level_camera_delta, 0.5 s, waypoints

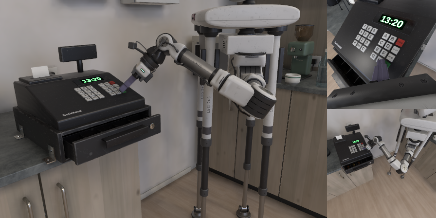R -153 231 980, -73 68 -2, -3 -1 100, 0. Camera 1298, -1 30 95, 100 2 0

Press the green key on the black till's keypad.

R523473477500492499500
